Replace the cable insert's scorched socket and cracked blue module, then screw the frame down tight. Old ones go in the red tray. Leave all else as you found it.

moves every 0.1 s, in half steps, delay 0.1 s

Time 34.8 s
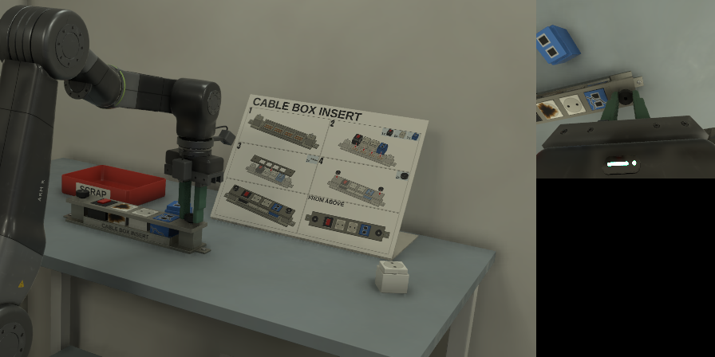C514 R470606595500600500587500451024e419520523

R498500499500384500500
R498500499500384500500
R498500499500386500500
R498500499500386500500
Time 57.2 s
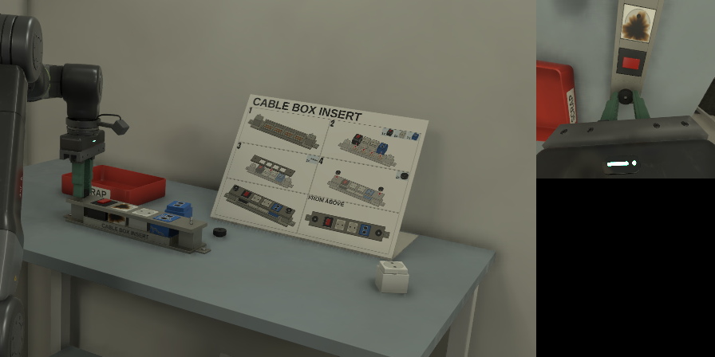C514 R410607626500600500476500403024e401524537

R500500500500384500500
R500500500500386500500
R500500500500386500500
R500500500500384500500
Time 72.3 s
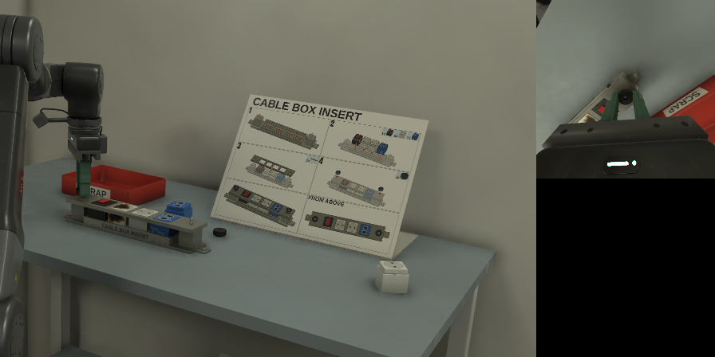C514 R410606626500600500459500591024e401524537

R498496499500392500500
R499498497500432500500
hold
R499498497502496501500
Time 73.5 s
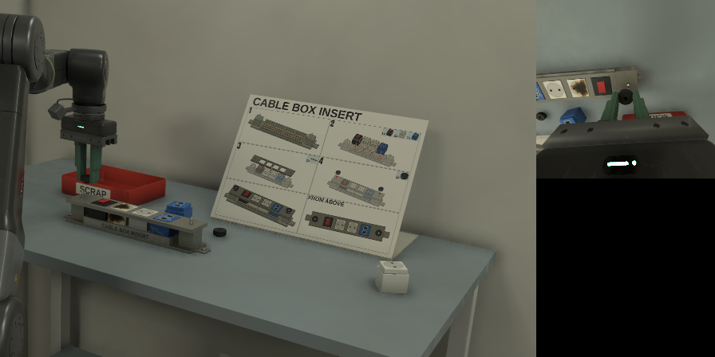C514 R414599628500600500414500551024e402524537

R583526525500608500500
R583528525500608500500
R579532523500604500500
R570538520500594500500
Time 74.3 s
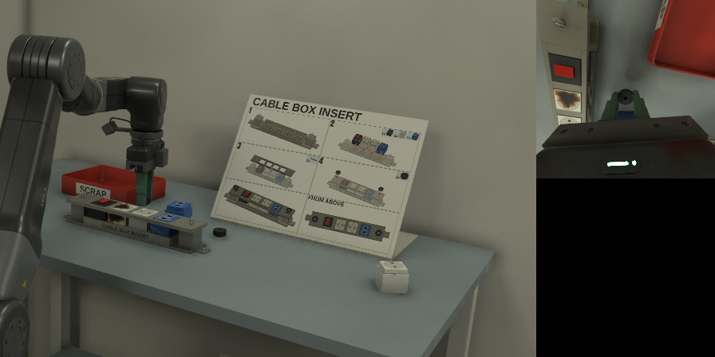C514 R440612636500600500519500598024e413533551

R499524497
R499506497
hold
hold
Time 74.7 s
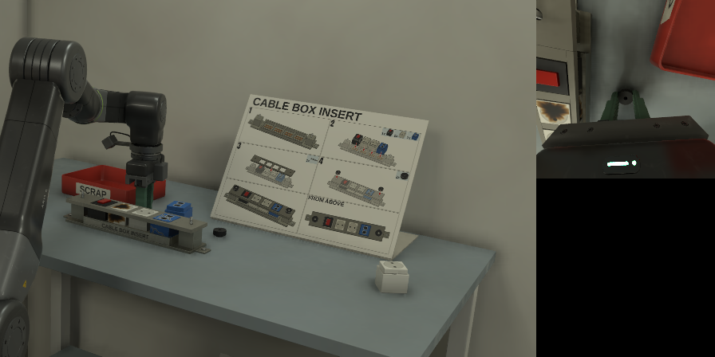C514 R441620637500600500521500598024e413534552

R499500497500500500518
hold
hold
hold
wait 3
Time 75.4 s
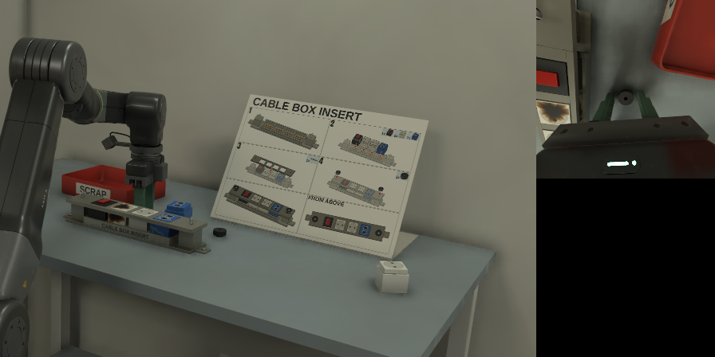C514 R441620636500600500521500598042e413534552

hold
R498474499
R499448497500500500514
R500430488500508500500
R500428477500516500528
R497432450500522500500
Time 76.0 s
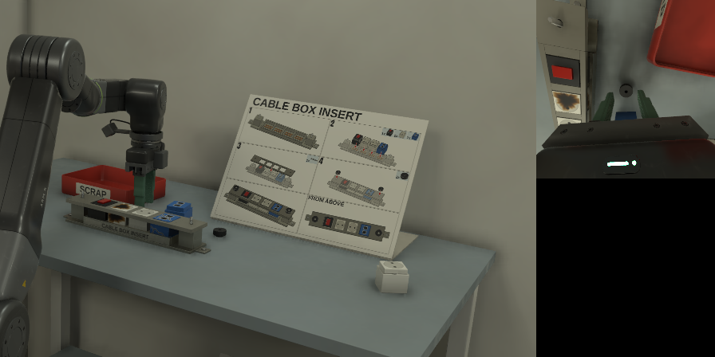C514 R441611636500600500523500597042e412532550

R495442425500526500531
R495462409500526500500
R496484407500522500500
R497504426500514500500
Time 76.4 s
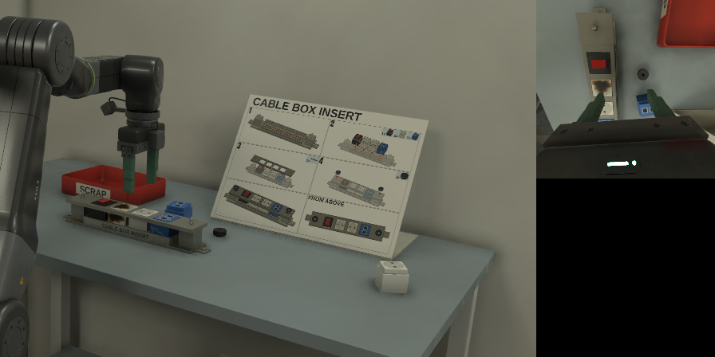C514 R440600625500600500538500593077e411524535

R497514450
R499512474499502502500
hold
hold
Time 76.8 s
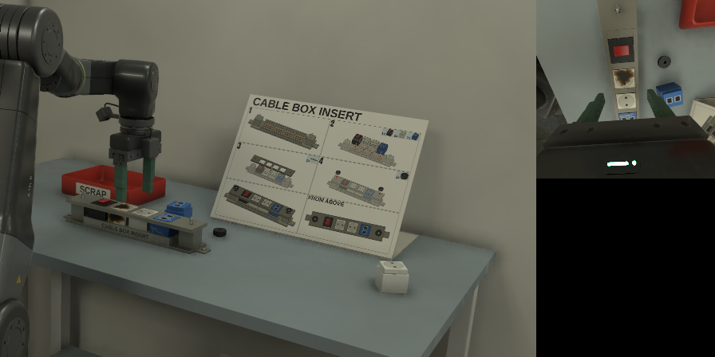C514 R439601611500600500546500589077e410520526

hold
R504522498
R504542498
R504544498
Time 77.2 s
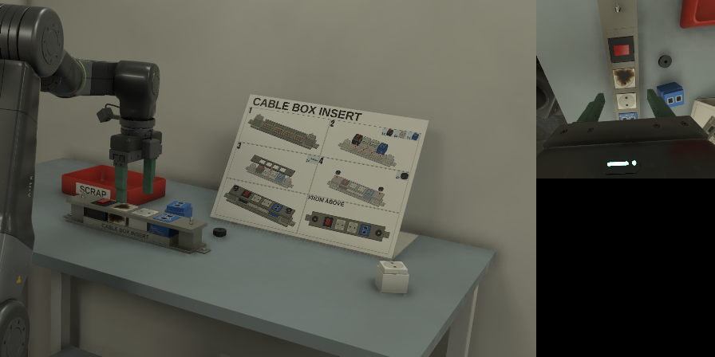C514 R440603610500600500546500589077e410520526

R501530498
R499516497
hold
hold
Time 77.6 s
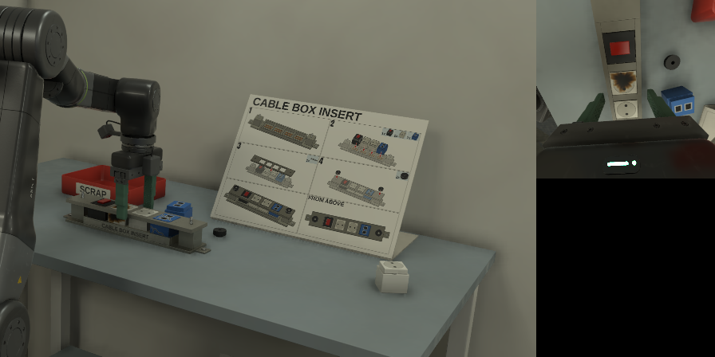C514 R440610610500600500546500589077e410521528

R501496498500500500460
R501498498500500500460
R501498498500500500460
R500498500500500500460
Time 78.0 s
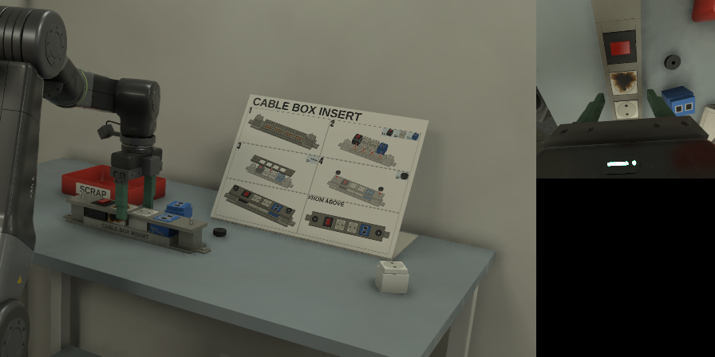C514 R440610610500600500546500589071e410521528

R500498500501500498490
R499500497501500498490
R499500497500500500490
hold
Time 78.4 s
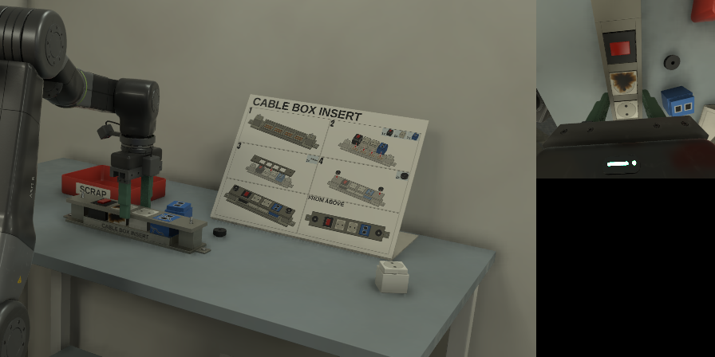C514 R440610610500600500546500589057e410521528

hold
hold
hold
R501482498
R501464498
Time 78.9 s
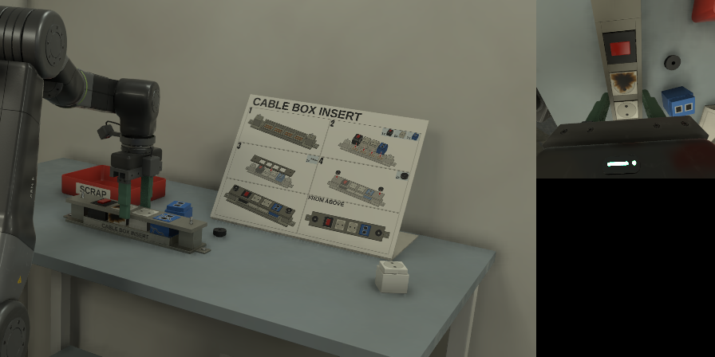C514 R440610610500600500546500589057e410521528

R499456497
R499462497
R499476497
hold
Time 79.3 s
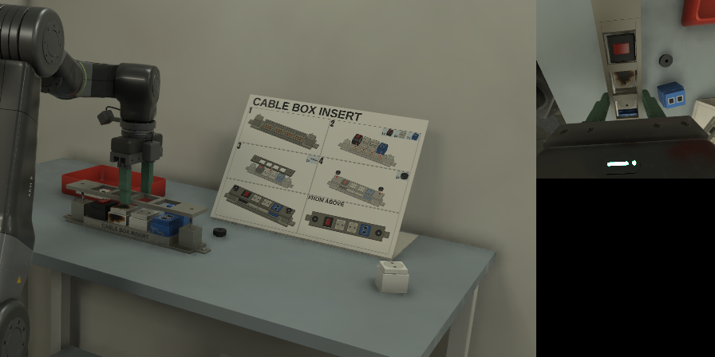C514 R440603610500600500546500589057e410520526

hold
hold
R490488478
R476480454
R464484430
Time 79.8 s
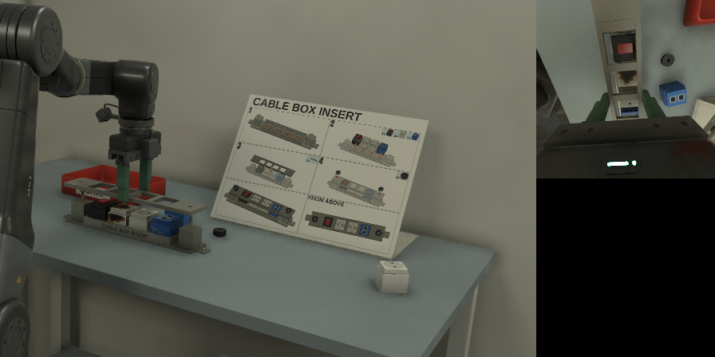C514 R439601608500600500546500589057e410519524

R457498419
R454506413
R456510416
R469526438
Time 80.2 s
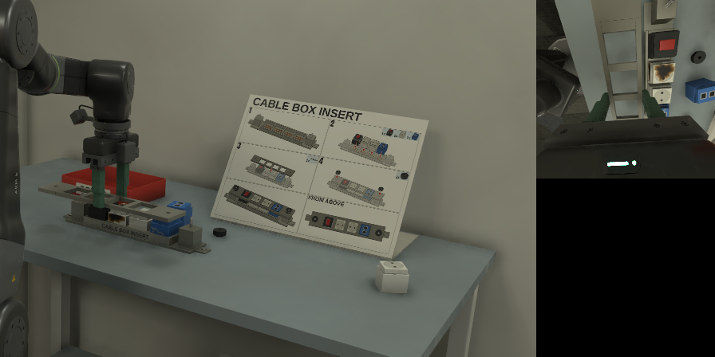C514 R430601591500600500546499589057e406515507

R483542462
R493550484
R499548495
R501548498
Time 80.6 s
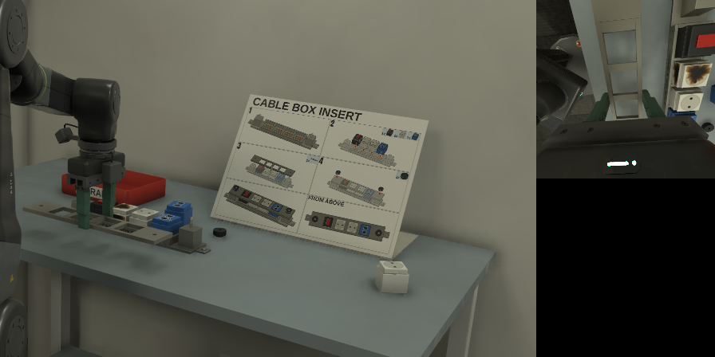C514 R426609584500600500546500589057e405515501

R501546498
R500542500
R500536500
R501520498
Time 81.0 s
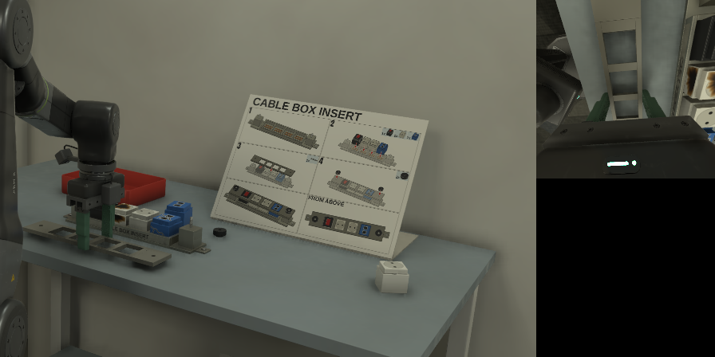C514 R426619584500600500546500589057e405515505

R501506498
R501502498
hold
R501500498
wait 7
R501498498500500500517
hold
hold
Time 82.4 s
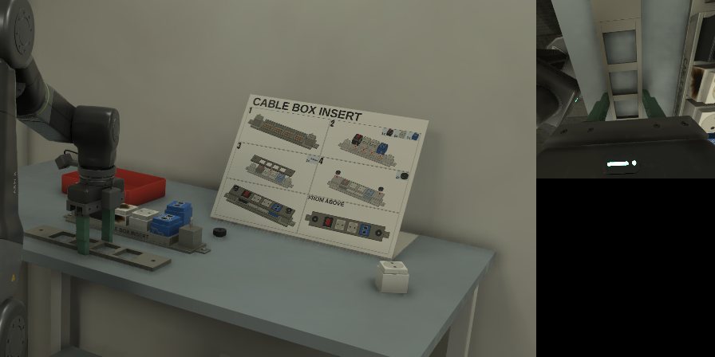C514 R426621584500600500546500589057e405515507

hold
hold
hold
R500482500
R500466500502504501500
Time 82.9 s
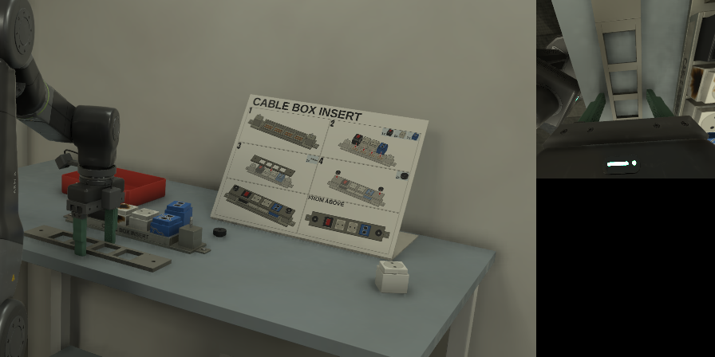C514 R426621584500600500546500589074e405515507

R500464500503526506500
R501470505503554511500
R502472508503576515500
R500468512502588520497
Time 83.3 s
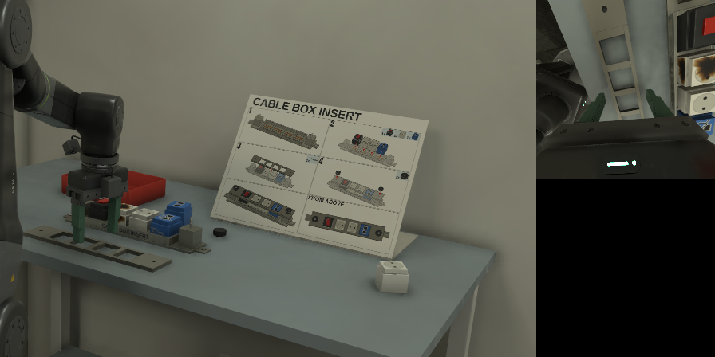C514 R426614584496600502562501578074e405515503

R502468513499594522500
R505472519498594524500
R506478525494594526500
R509482528490594529500
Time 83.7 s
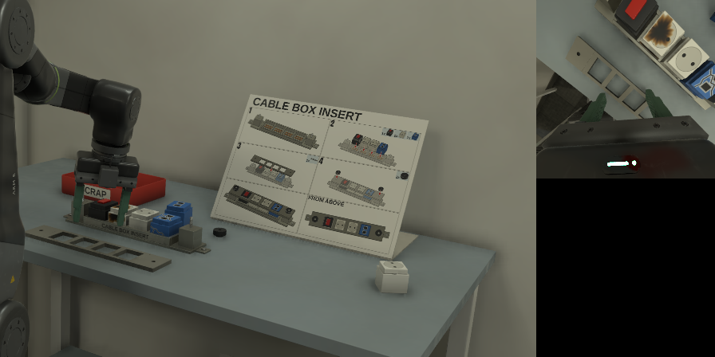C514 R427608588484598508596514522071e406515502

R511486532486592529500
R511486532485592530500
R510486531481590533500
R511486532478590534497
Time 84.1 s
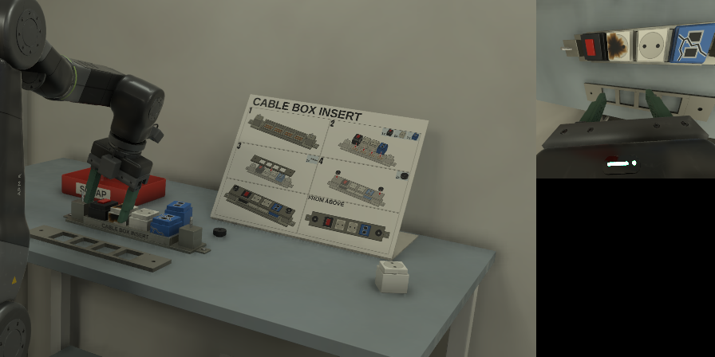C514 R428604595471595515583533455071e409515507

R511486532475588534497
R511484532473586538500
R511484532471584538500
R512486530468584539500
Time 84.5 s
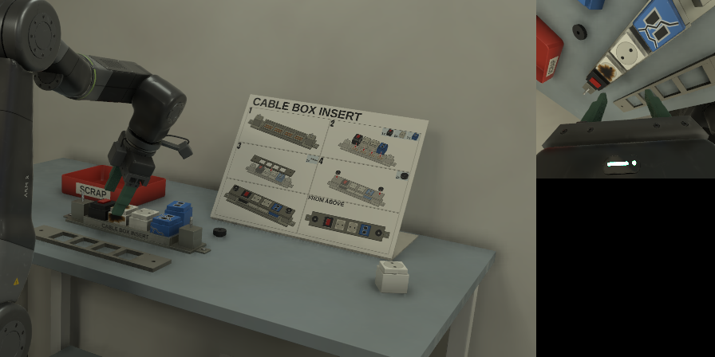C514 R431601602459589521528534410068e412517513

R511484529465580540500
R512488530466572538500
R512502530477550528500
R512514528485528517500
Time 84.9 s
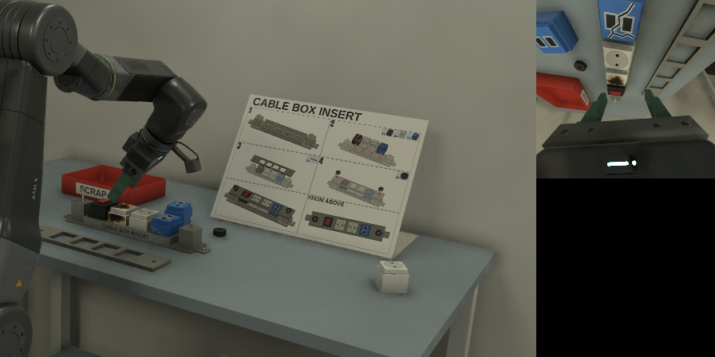C514 R433598609448581527466509406068e417518519

R509512517
R502504504499504502500
R499498497
hold
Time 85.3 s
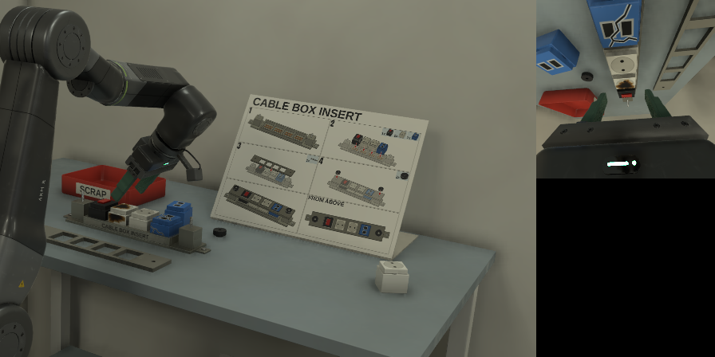C514 R435601613446579528454500411068e419520523

R498502499
R496520500
R490538501
R489546503500498500500
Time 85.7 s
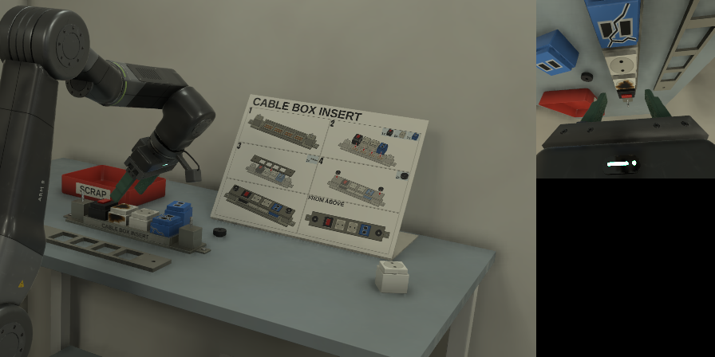C514 R435602613446579528454500411068e419520523

R489542503
R493532500
R496522500
hold
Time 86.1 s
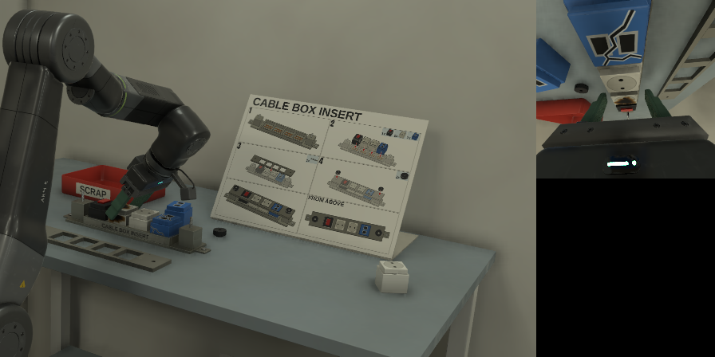C514 R433611614446579528455500411068e420521527

hold
hold
R501498498500500500460
R501500498500500500460
R499500497500500500460
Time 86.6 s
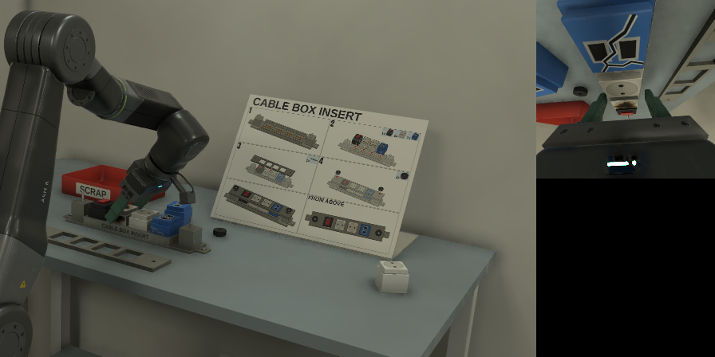C514 R432613614446579528455500411068e420522528

hold
R498498499500500500460
R499498497500500500490
R499498497500500500490
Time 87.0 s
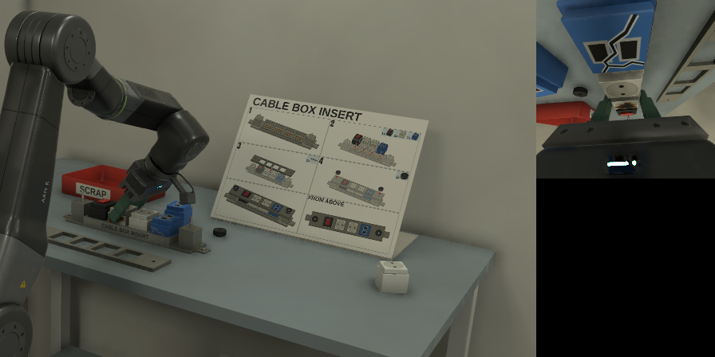C514 R432613614446579527455500411047e420522528

R499498497500502500490
hold
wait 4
R499466497
R499436497
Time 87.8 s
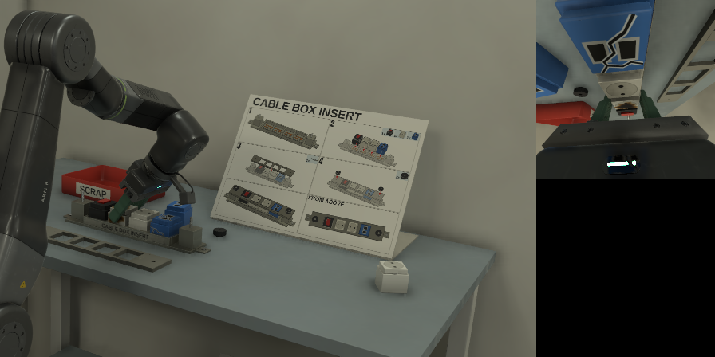C514 R432613614446579528454500411047e420522528

R499422497
R498428503
R496444535
R493464568
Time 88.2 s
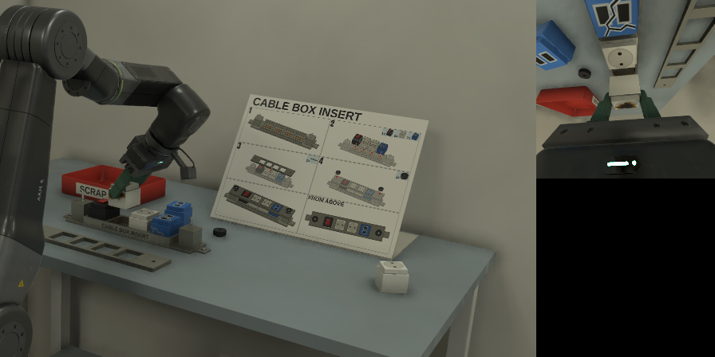C514 R432599615446579528454500411047e418520523

R489484593
R489494602
R488500604
R489500602
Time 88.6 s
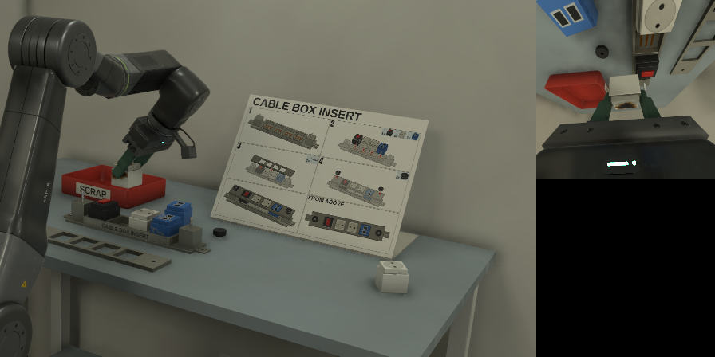C514 R430594633446580527454499411047e420525536

R489500602
R489500602
R487502601
R489504593
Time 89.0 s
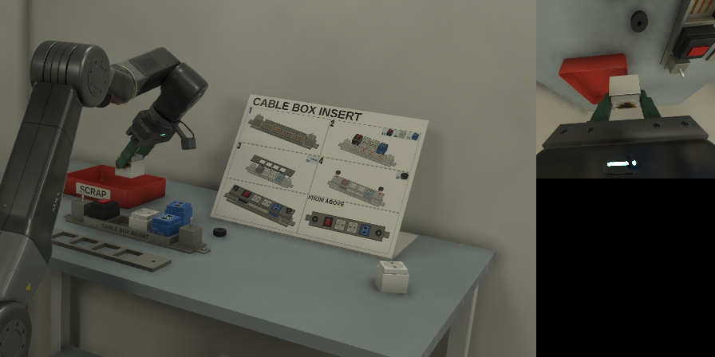C514 R428595655446580527454499411047e422536554

R491512571
R494516545
R497510521
hold
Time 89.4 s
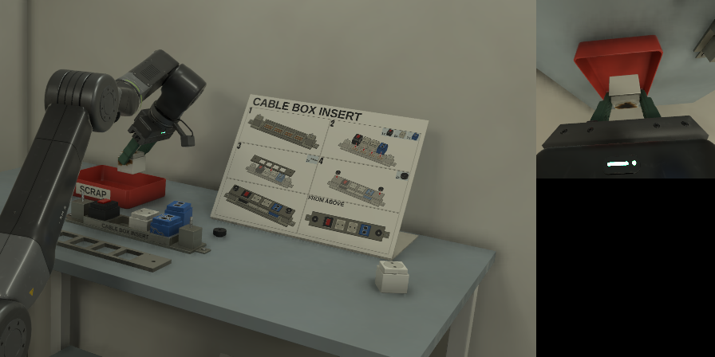C514 R426597671446580527454499411047e423548567

hold
hold
hold
R498522499
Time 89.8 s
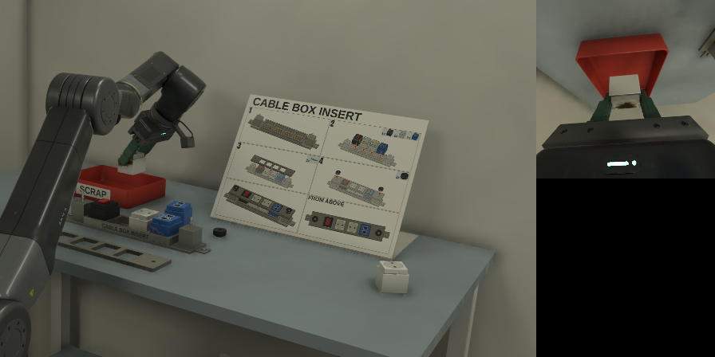C514 R426598672446579528454500411047e423549568

R497546501
R497560501
R499556497
R499544497
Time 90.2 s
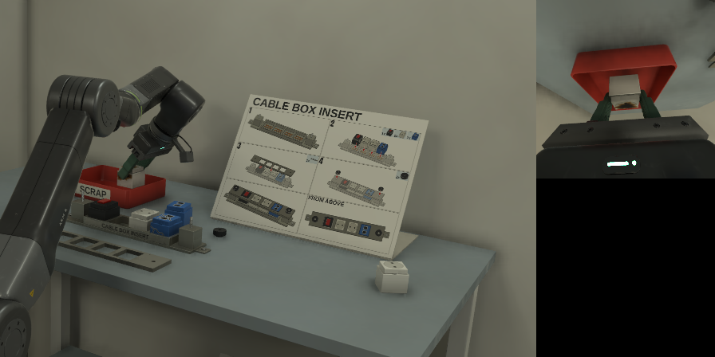C514 R425608673446579528454500411047e423550569

R499530497
R498514496
hold
hold
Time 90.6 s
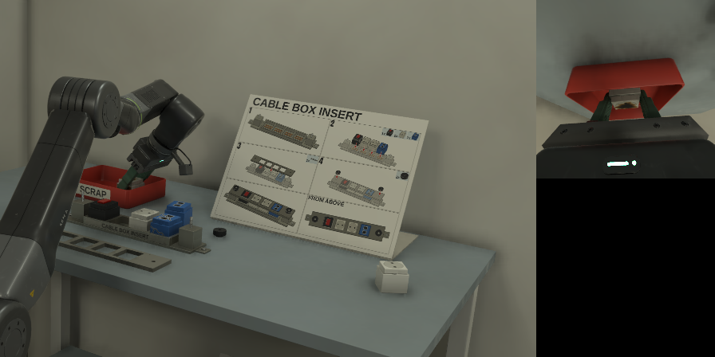C514 R425614672446579528454500411047e423551570

hold
R499500497500500500514
hold
hold
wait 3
